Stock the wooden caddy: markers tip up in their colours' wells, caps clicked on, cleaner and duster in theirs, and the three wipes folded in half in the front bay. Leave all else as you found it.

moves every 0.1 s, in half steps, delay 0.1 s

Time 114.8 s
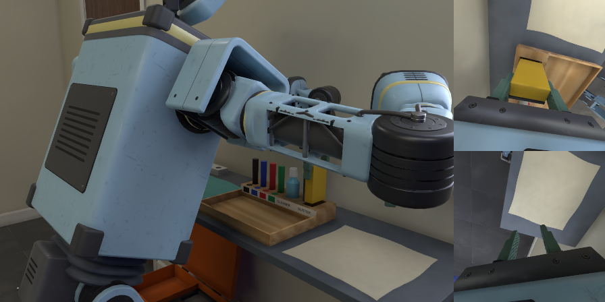C513 R581571434501600500536500593044e554530363 L562583513495600507423500437062e500527551

hold
hold
L502500498502502500500
L502502498502502498500
L500506498
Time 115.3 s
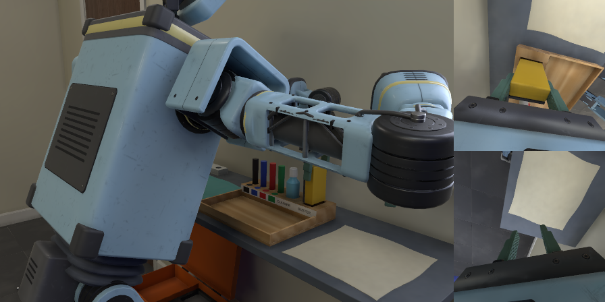C513 R581571434501600500536500593044e554530363 L562584513495600507422500437062e500527550

L500508500
L500510500
L500510500
L500508500
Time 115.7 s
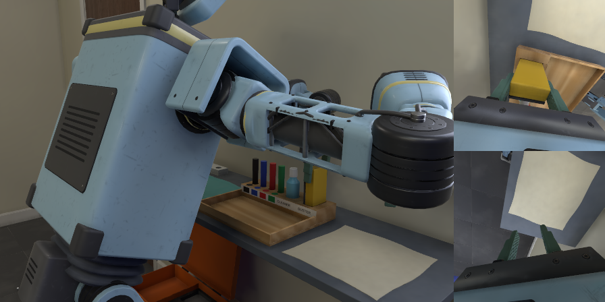C513 R581571434501600500536500593044e554530363 L562585513495600508422501437062e500528550

L500506500
L500504500
hold
hold
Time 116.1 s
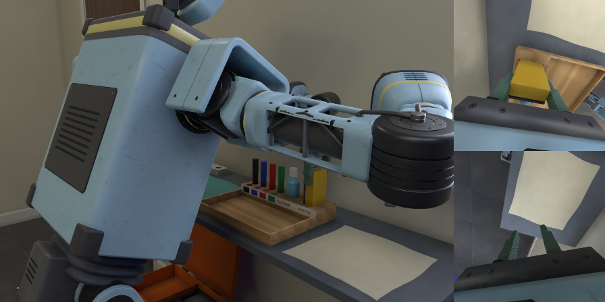C513 R581571434501600500536500593044e554530363 L562587513495600508422501437062e500529550

L500508500
L500518500
L500524500
L502526500
